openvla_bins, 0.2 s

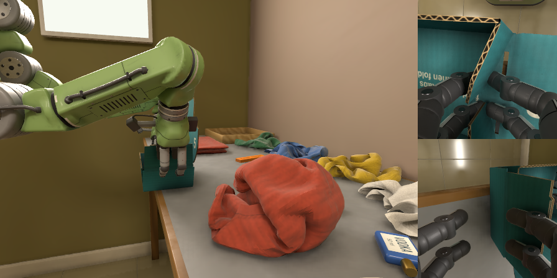R -96 58 589, -16 74 65, -25 -67 70, 37, tips 18 -27 147, 18 27 146, -18 27 146, -18 -27 146. L -171 92 853, -1 98 -18, -34 16 93, 0, tips 18 6 145, 18 -7 146, -18 -7 146, -18 5 144. Base. Camera 241, 0 -99 -16

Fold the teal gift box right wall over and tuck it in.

121 126 152 126 128 128 76 128 128 128 128 128 128 128 128 128 128 128 128 128 128 128 128 128 128 1 128 128 128 128 128 128 128 128 128 128 128 128 128 128 128
